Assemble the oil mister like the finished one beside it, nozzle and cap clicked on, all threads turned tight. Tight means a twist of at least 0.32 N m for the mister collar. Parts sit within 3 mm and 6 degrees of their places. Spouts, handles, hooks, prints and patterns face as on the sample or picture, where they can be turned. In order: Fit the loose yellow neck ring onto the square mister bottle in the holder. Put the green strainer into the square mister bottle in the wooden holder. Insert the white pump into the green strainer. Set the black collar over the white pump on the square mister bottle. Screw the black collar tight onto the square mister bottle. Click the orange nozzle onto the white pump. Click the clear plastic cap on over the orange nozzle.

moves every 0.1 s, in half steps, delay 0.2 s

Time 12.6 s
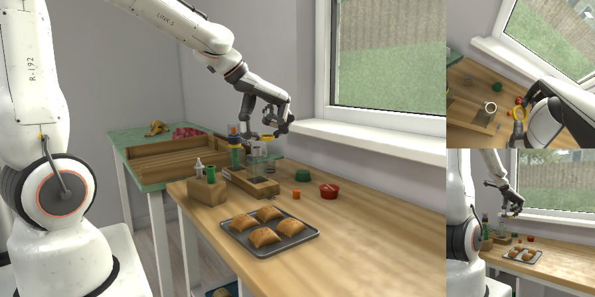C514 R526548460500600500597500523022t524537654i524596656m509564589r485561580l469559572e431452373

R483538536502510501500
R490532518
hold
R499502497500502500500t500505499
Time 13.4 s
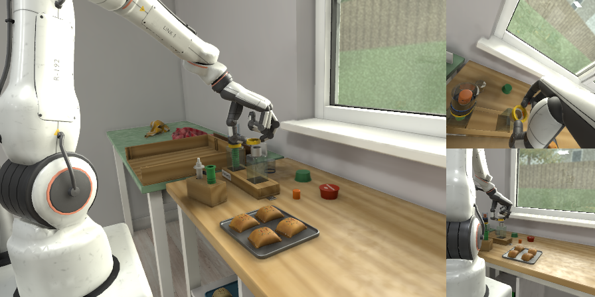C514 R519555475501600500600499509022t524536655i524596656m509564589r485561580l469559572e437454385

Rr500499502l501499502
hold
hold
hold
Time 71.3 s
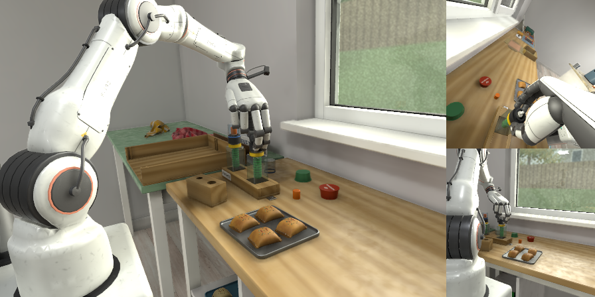C514 R521554476501600500516500401034t522538676i534593678m509594678r486561579l469559572e456472419

R499500497501542503500m500501500
Rt500499500i500502500m500502500
Rt501499500i500502500m500502500
R499498497t501497500i500503500m500503500
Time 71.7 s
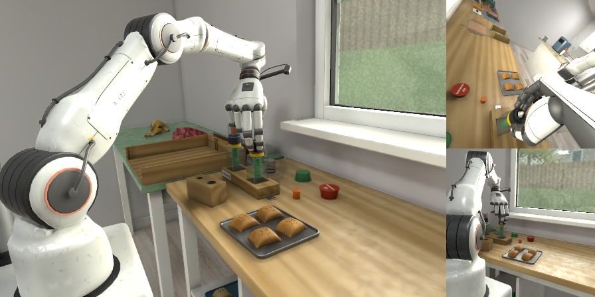C514 R521554476501600500476500403037t521536677i534595678m509595679r486561579l469559572e465482425

Rt501495500i500506500m500506500r500499502l500499502
Rt500496500m500504500r500497509l501497507
Rt499499500i499503500r500498507l501498505
Rt499500500l501498508
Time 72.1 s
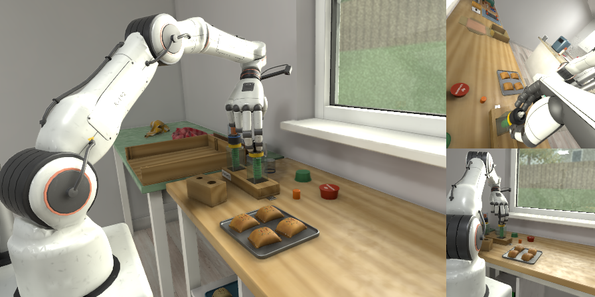C514 R521555476500600500475500403044t522533677i534599678m509599678r486561580l469559572e466483425

R499498497500484500500r500497505
R499498497500460500500r500497505l501499506
R494496498500436500500l500500503
R495494496501418498500r500501502l500500502
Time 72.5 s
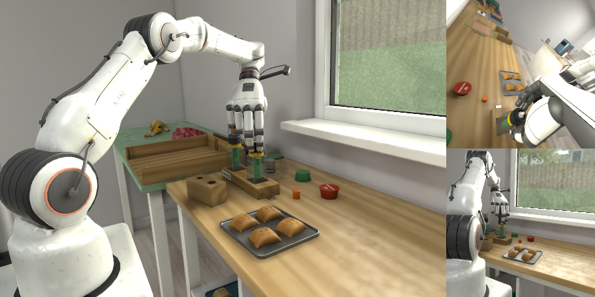C514 R521555476500600500484500401048t521532677i533602678m509601678r486556589l469556582e465482425

R497494497501410498500r500501502
R497496497501408498500l501500500
R496496498501408498500r500501501
R497494497501408498500
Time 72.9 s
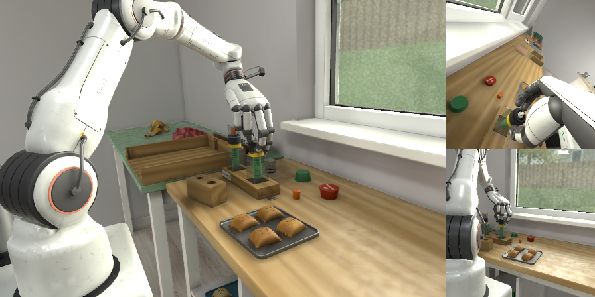C514 R521555476499600500545500411049t521532677i533602678m509601678r486556593l469556585e454470416

R497494497501408498500
R498496495501408498500
R498496495501410498500
R498496495503410499500
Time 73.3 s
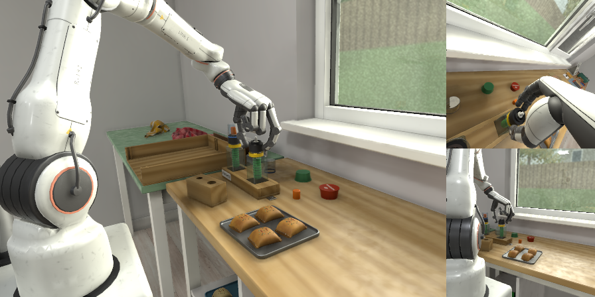C514 R521555475499600499592501461049t521532677i533602678m509601678r486557593l470556584e444459400

R498496495503418499500
R498496495503428499500
R500496496503440499500
R502496496503448499500
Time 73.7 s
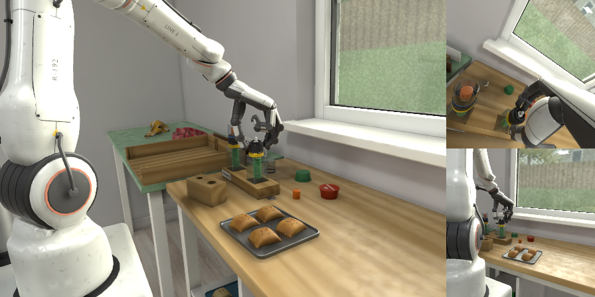C514 R521555475499600499598501519049t521532677i533602678m509601678r486557593l470556584e437454384

R502496496503454499500
R502496496503460499500
R502498496502464501500
R502500496502466501500
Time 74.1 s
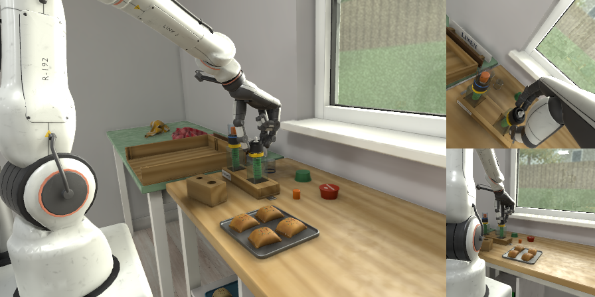C514 R520554475500600499580500561049t521532677i533602678m509601678r486557593l470556584e435453378

R502498496502466501500
R502498496502466501500
R502498496501466503500
R501498498501462503500
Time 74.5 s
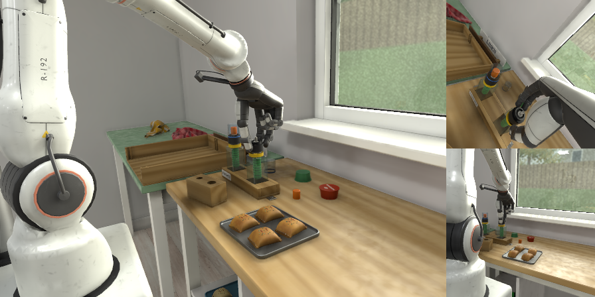C514 R521554475500600499563500577049t521532677i533602678m509601678r486557593l470556584e436453378

R500498500502458501500
R501500498502456501500
R501498498502450501500
R501500498499442502500
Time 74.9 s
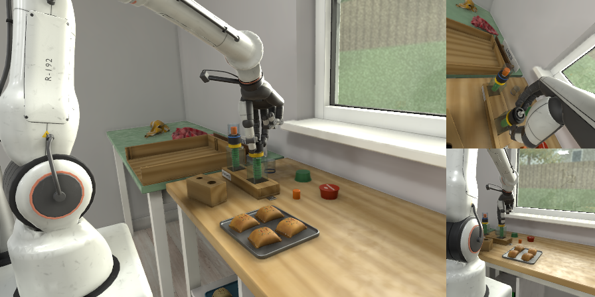C514 R521554475500600499538500592049t521532677i533602678m509601678r486557593l470556584e440453380

R501500498499434502500
R500500500501428503500
R500500500501420503500
R501500498498416504500
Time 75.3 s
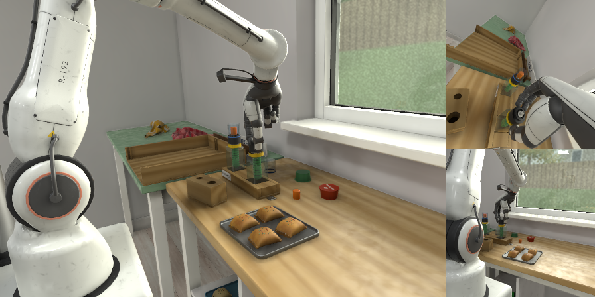C514 R521554475501600500488500599049t521532677i533602678m509601678r486557593l470556584e449456385

R501500498497412503500
R500502500497412503500
R498502499497418503500t500504500i500494500m500495500
R498500499497432503500t500505500m500494500
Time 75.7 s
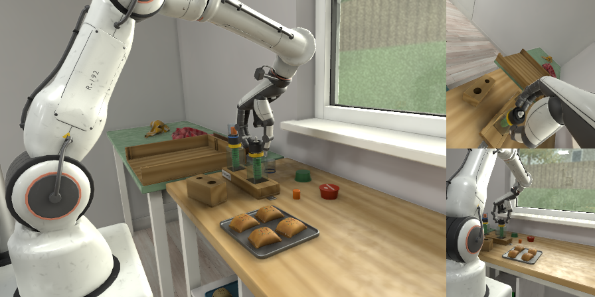C514 R521554476501600501437500577049t521532677i533602678m509601678r486557593l470556584e464464395

R498498499497454503500i500494499m500494499
R498500499497476503500t500504500m500494499
R499500497t500499500i500499500m500494500
Rt500503500i500498500m500499500
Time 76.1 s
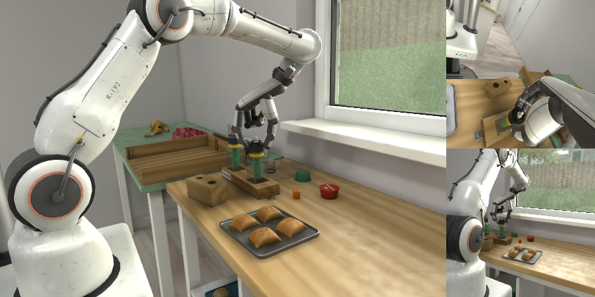C514 R521554476501600501406500534038t522536677i534596678m509595678r486557593l470556584e474474405

Rt501518496i499491498m499493497r500500497l500500498
Rt503532490i498485496m499487494r500500496l501500496
R499498497500508500500t502527492i498487496m499488495r500500496
R499498497500528500500t502527492i498485496m500487495r500500496l501501496
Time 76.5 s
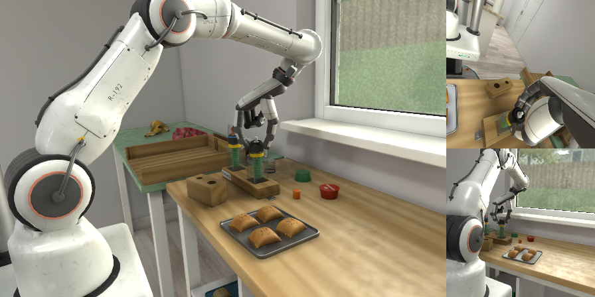C514 R521554476500600500406500533035t521538676i533595678m509593678r486557592l470556583e474475407

R500498496500550500500t503530491i498483495m500485494r499500496l501501496
R499498493501570498500t504534489i498482495m500483494r499501496
R499498493503584499500t504537487i498480494m499482492r500501496l500501497
R499496493503590499500m499482493r500501496l500501497
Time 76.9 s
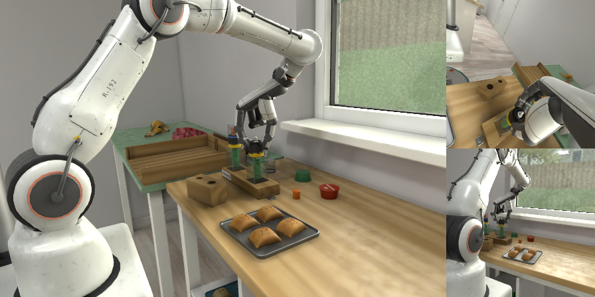C514 R521555476499600499418500557034t521539676i533594678m509593678r486557586l470557578e472471403

R499496493503590497500r500501496l500501497
R498496495503586497500l500501497
R498496495502580496500r499502498
R498496495502574496500
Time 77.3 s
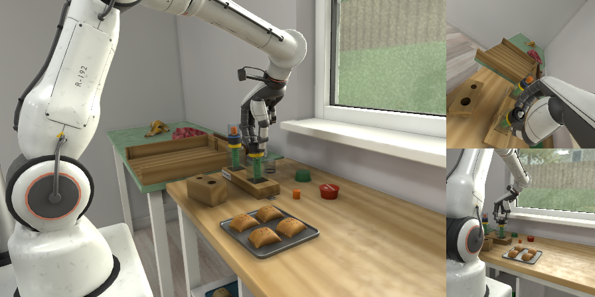C514 R521555476499600499471500596033t521539676i534594678m509593677r486558582l470558574e458460391

R496496494502568496500
R495496496502558496500t505537487r500502499l500501499
R497496497502552496500
R497496497499546497500
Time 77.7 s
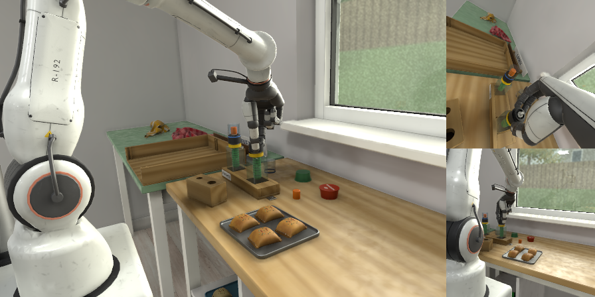C514 R521555475499600500525501597033t521539676i534594678m509593678r486559580l469559573e444455382

R496496498499542497500
R498496499499538497500
R498496499501534498500
R498494499500534500500
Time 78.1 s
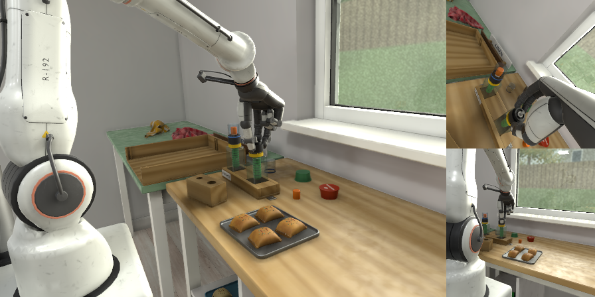C514 R521555475499600500557500582033t521539676i534594678m509593678r486561580l469560572e438453379

R497494497498532499500
R498496499499534497500
R498496499500536500500
R498496499500540500500
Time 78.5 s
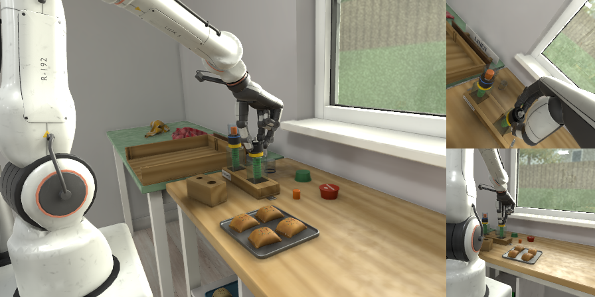C514 R521555475499600500576500565033t521539676i534594678m509593678r486561580l469560572e435453378

R498496499498546499500
R498496499498554499500
R498496499498562499500
R498496499498568499500
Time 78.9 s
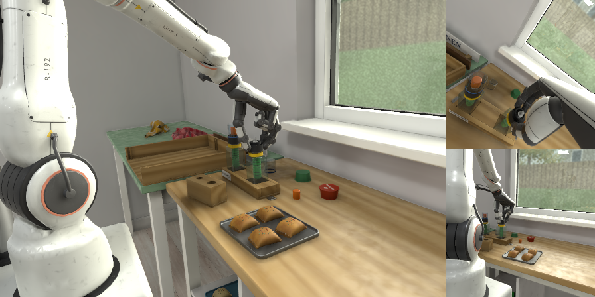C514 R521555475499600501591501542033t521539676i534594678m509593678r486561580l469560572e435453379

R500496500498568499500
R500498500498568499500
R498498499497570501500
R498498499497568501500
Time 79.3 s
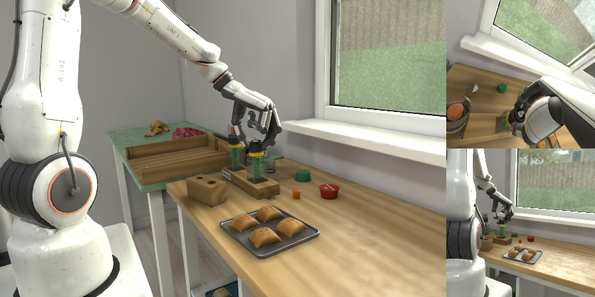C514 R521555475500600501599500487033t521539676i534594678m509593678r486561580l469560572e438455388

R500498500497566501500
R500498500499568502500
R500500500499568502500
R499500497499568502500t506537487
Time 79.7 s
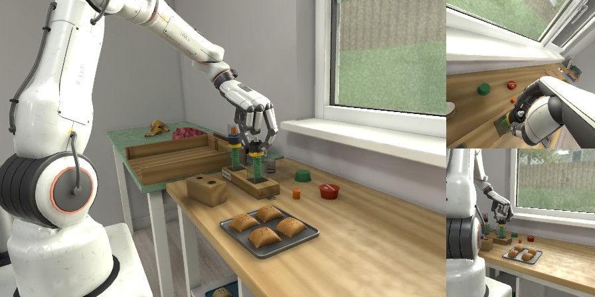C514 R521555475500600501579500439033t521539676i534594678m509593678r486561580l469560572e444460402

R499500497499568502500
R501498498499568502500
R500498500499566502500
R499500497499566502500
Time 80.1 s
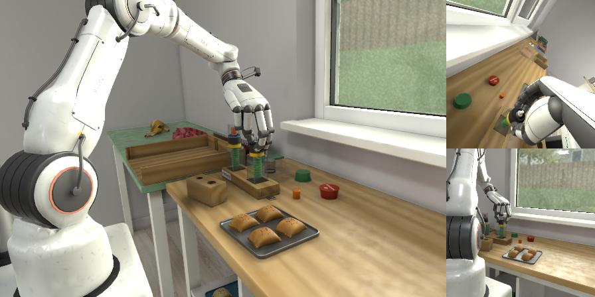C514 R521555476500600501538500408033t522539676i534594678m509592678r486561580l469560572e452468414

R499500497499566502500t503523494i498488497m500489496
R499500497501558503500t500504499i500498499m500498499
R498500499501544503500t500499500i500501500m500501500
R499500497500522500500t500499500i500502500m500501500
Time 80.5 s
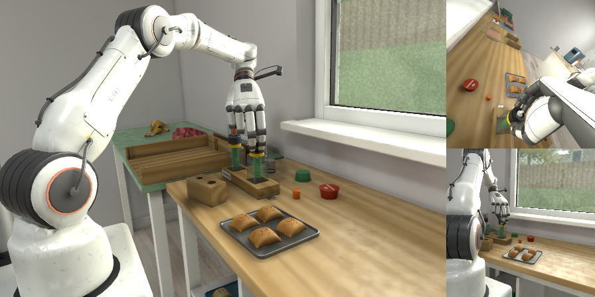C514 R521555476501600500489500401034t522538676i534595678m509593678r486561580l469560572e462479423

R499500497500506500500t501499500i500502500m500501500
Rt501499500i500503500m500502500
Rt501494500i500505500m500507500r500498503l501498503
R499498497m500507500r500496505l500498505
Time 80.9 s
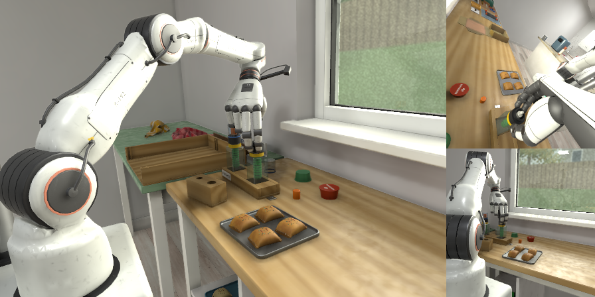C514 R521555476500600500475500403039t521535677i534597678m509595678r486561580l469560572e466483425

Rt500497500i499502500m500504500r500498509l501497508
Rr500499506
Rt500501500l500500504
R498496499r500500503l500500502
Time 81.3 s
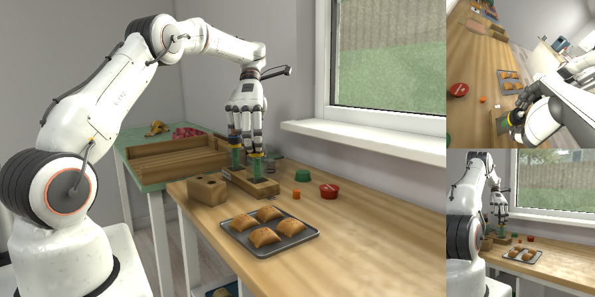C514 R521555476500600500475500403050t521531677i534601678m509602678r486558587l469556579e466483425

Rl501500502
R497498497r500500503l501500502
Rr500500503l501500502
Rl500499502
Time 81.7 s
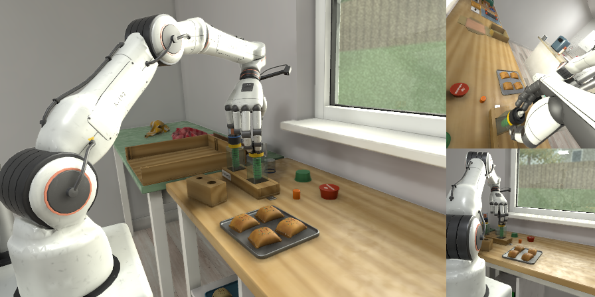C514 R521555476500600500475500403049t522531677i534601678m509602678r486558590l469556582e466483425

hold
R499498497500482500500
R499498497500460500500
R497496497500436500500l501500500
R497496497500418500500
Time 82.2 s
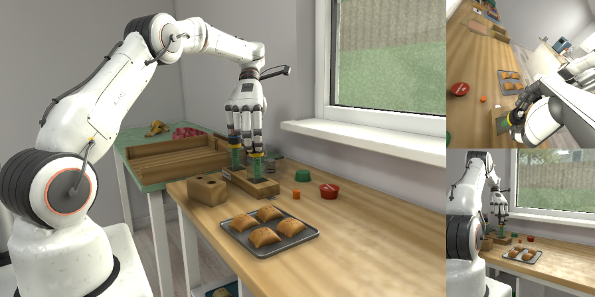C514 R521555476500600500480500402049t522531677i534601678m509602678r486557593l469555585e465482425

R497494497500410500500
R497494497501408498500
R497496497501408498500
R497496497501408498500
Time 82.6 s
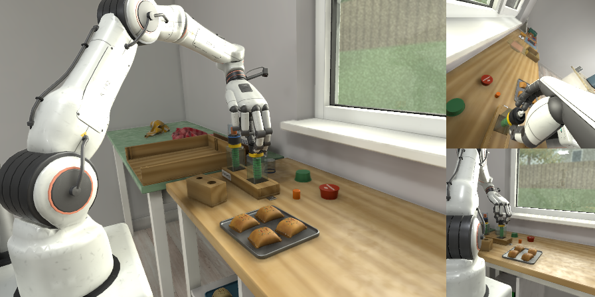C514 R520555476499600500537500407049t522531677i533601678m509601678r486558593l470555585e454470417

R500494496501410498500
R500494496503408499500
R498496495503408499500
R498496495503408499500
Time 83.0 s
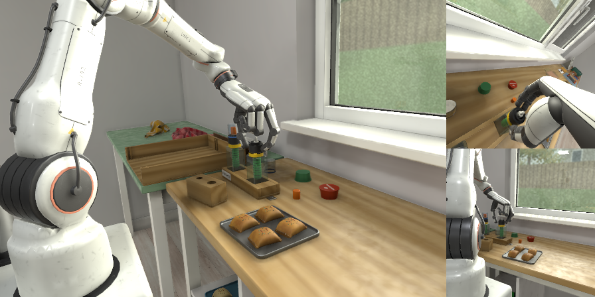C514 R520555476499600499589500454049t522531677i533601678m509601678r486558593l470555585e444459400

R500496496503418497500
R500496494503430497500
R500496494503438499500
R502496496503448499500
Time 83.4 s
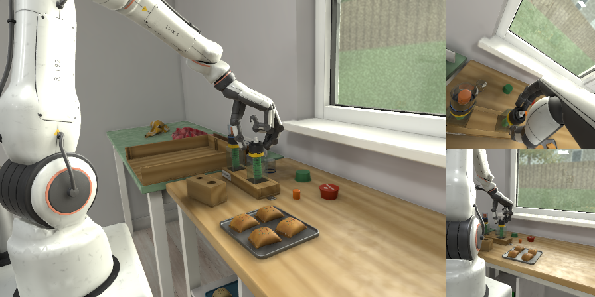C514 R520555475499600499598501519049t522531677i533601678m509601678r486558593l470555585e437454384

R502496496503456499500
R502496496502460501500
R502498494502464501500
R504500495502466501500
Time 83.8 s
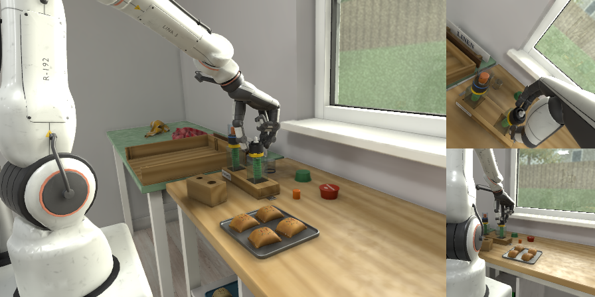C514 R520555475500600499582500557049t522531677i533601678m509601678r486558593l470555585e435453378

R502500496502468501500
R501498498502466501500
R501498498502466501500
R503498497500464500500
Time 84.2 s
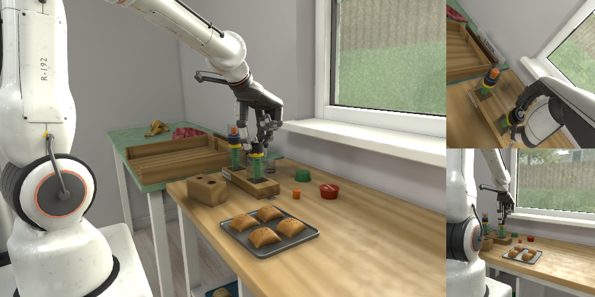C514 R520555475500600499563500577049t522531677i533601678m509601678r486558593l470555585e436453378

R501498498499460502500
R501500498501456503500
R501498498502450501500
R501500498501442503500
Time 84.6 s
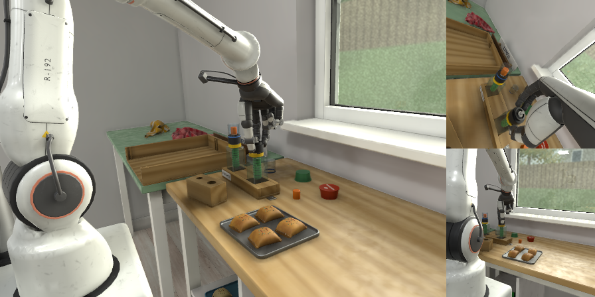C514 R521555475501600499539501592049t522531677i533601678m509601678r486558593l470555585e440453380

R501500498501434503500
R500500500499428502500
R500500500499422502500
R501500498498414504500
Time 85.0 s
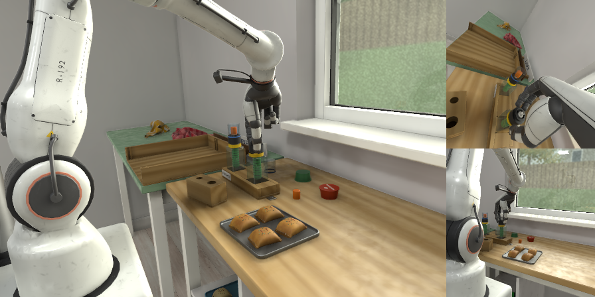C514 R521555476501600500495500600049t522531677i533601678m509601678r486558593l470555585e449456385

R501500498498412504500
R501502498497412503500
R498502499497418503500t500504500i500496500m500495500
R498500499497432503500t500505500i500495500
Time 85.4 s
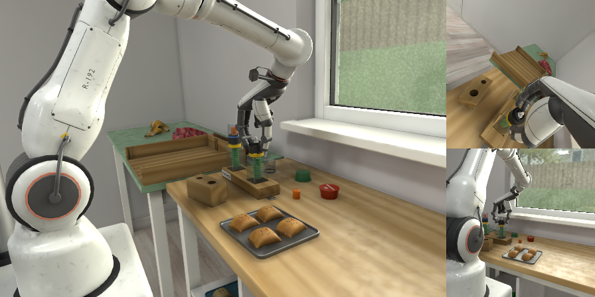C514 R521554476502600501443500582049t522531677i533601678m509601678r486558593l470555585e464464395

R498500499497452503500i500495500m500495500
R499500497497478503500t500504500i500495500m500495500
Rt499499500i500495500m500495500
Rt499500500i500499500m500499500
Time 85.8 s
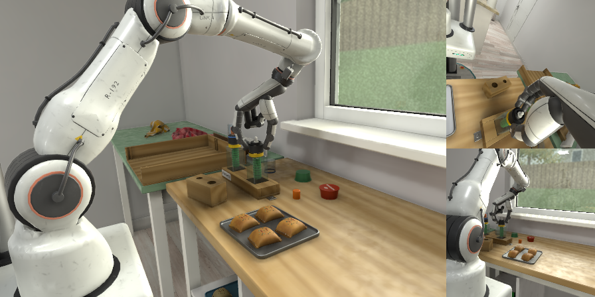C514 R521555477501600502406500535040t522535677i533596678m509596678r486558593l470555585e473474405

Rt501512498i499495499m500495498r500500499l500500499
Rt502528493i499489497m499489496r500500496l500500496
Rt504539487i498482495m499483493l501500496
R499498497500508500500i498482494r500500496l501501496
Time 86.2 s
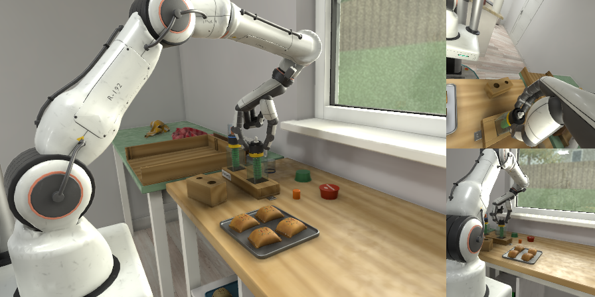C514 R521555476500600501406500534037t522536677i533594678m509594678r486558593l470555584e474475406

R499498497500528500500t504538487i497480494m499481493r500500496l501501496
R500498496500548500500r500500496
R500498496501562498500r500501496l500501497
R500498496501570498500r499501496l500501497
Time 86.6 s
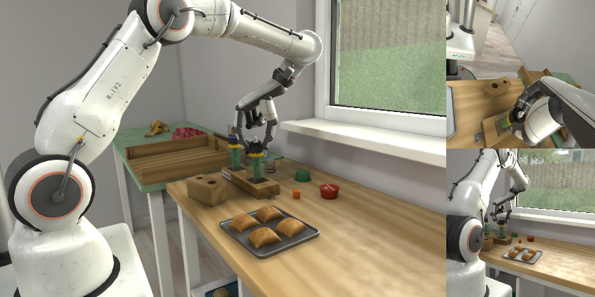C514 R521555476499600500409500542033t521539676i534593678m508594678r486557588l470556579e473473405

R500498496503572499500
R500498496503572497500t509538487i497482494m500481492r499501496l500501497
R500498496503572497500
R500498496502572496500t514538487m499480492r500502498l500501498
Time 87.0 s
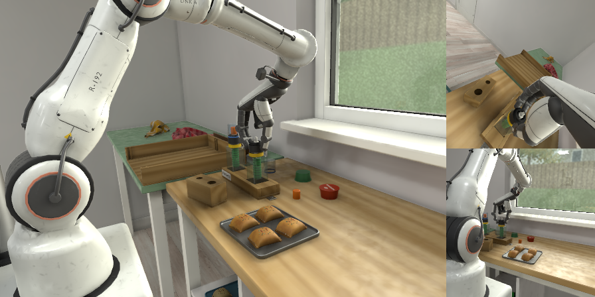C514 R521555476499600499441500581033t516539676i534592678m508594678r486558583l470558575e464464395

R502496496502572496500
R501498498500482500500t521537487m498478491r500502499l500501499
Rt524537487
hold
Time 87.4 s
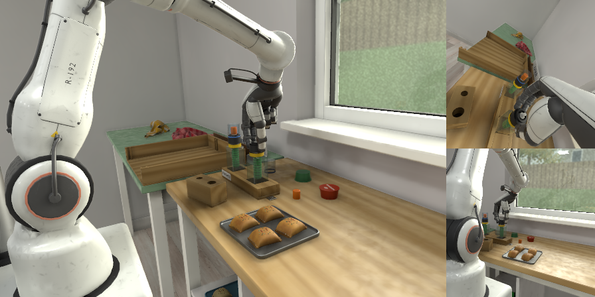C514 R520555476499600500490500600031t508540675i535589677m510595678r486560580l469559573e451457386

hold
hold
R499498497t517538487i496482494m499479492
Rt510522494i497490497m500488496
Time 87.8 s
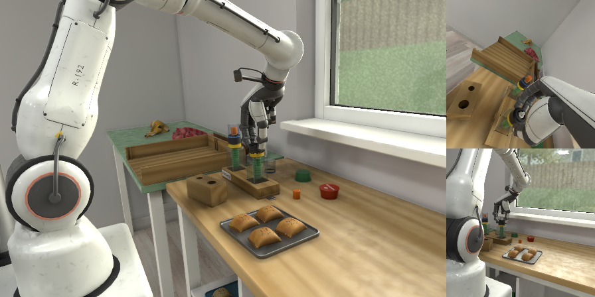C514 R521555476499600499469500595032t516539676i535592678m509594678r486561580l469560572e457459390

Rt501502500i500499500m500499500
R499496497t500499500i500501500m500501500
Rt500499500i500501500m500501500
R501494498t501499500i500502500m500501500
Rt501498500i500502500m500502500
R499486497t503495500i500506500m500505500r500498503l500499502
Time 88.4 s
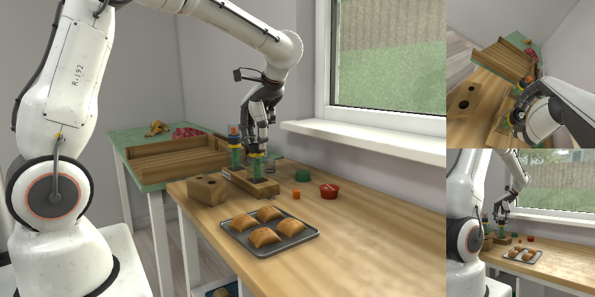C514 R520555476499600499469500595036t515537676i535593678m509596678r486561580l469560572e456459390

R497468497t504496500i499506500m500504500r500495505l501497507
R499444497t504498500i499504500m500501500r500498509l501498505
R500422496500502500500t503501500i499500500r500499506l501498508
R502416494500506500500r500499505l501499506
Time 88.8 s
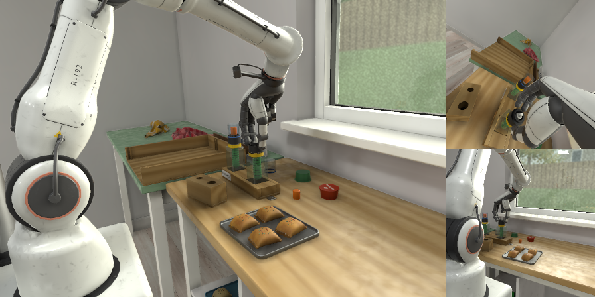C514 R520552476499600499470500595046t518532676i535599678m509601678r486558583l469558575e456459389

R508426490500514500500r500500503l501499505
R518452484500524500500t500504500i500496500m500495500r500500505l501500503
R526486474500536500500t500509500i500495500
R535522467500546500500i500495500m500494499
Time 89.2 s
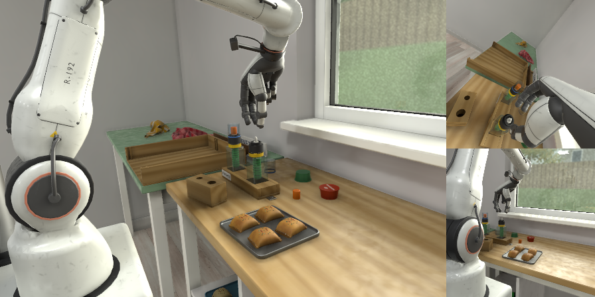C514 R521537475499600500473500596045t521533676i534599678m509600678r486556590l469556583e452457386

R541558463501554498500t500503500i500495500m500494500
R542582461501560498500t500498500i500499500m500499500
R542590461499558497500t501506499i499496499m500497499r500501499l500500499
R542592461500556496500t500500501i500499500m500498500r500501500l500499500
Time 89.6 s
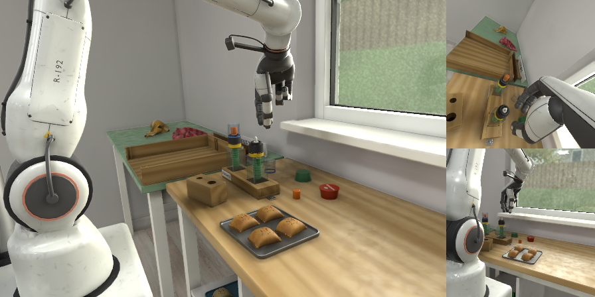C514 R528537470498600500503500600031t521541676i534594678m509594678r486557594l470556585e447455382

R541594463500556496500t500502500i500499500m500498500
R536592465500550496500t501513497i499493499m500493498r500500497l500500497
R532588470500542496500t500502500i500500501m500499500r500499500l501500500
R525576476500530496500t500497501i500501501m500502501r500500501
